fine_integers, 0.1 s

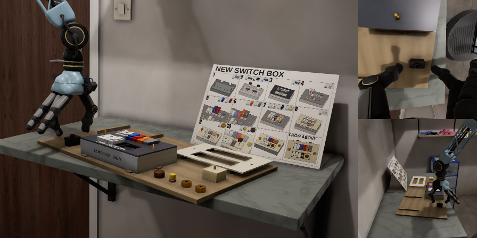R 620 -77 69, -3 0 -100, -97 23 3, 71, tips 0 -49 176, 30 124 157, 0 46 178, -30 124 157. Camera -355 -970 374, 86 46 -20, 48 -88 4
62016,-7742,6852,19420,-24460,-303,7115,0,-4882,17555,3034,12411,15730,0,4563,17775,-3034,12433,15737

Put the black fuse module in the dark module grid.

61991,-7766,6388,19420,-24464,-305,6318,0,-4332,17555,3034,12378,15744,0,4063,17775,-3034,12425,15744
